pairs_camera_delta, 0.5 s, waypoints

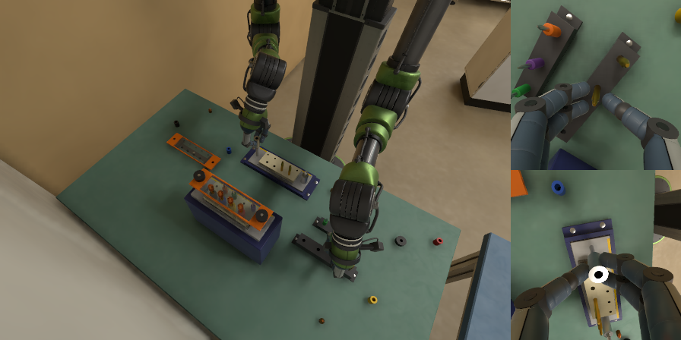R 3 -94 829, 8 44 90, 62 -73 30, 8, tips 0 -14 145, 12 12 146, -12 11 146. L 203 224 687, 8 46 89, -7 89 -45, 13, tips 0 16 145, 12 -15 147, -12 -15 146. Base. Camera 763, -2 -53 -85

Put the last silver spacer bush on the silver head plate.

R: position x=+1 y=+22 z=+36 grip=-8 thumb thumb_x=+0 thumb_y=+11 thumb_z=-4 index index_x=+0 index_y=-11 index_z=-5 middle middle_x=+0 middle_y=-9 middle_z=-4 | L: position x=+0 y=+0 z=+0 thumb thumb_x=+0 thumb_y=-1 thumb_z=+0 index index_x=+0 index_y=+0 index_z=+0 middle middle_x=+0 middle_y=+0 middle_z=+0 | base forward=+0 left=+0 turn_left=+0.0
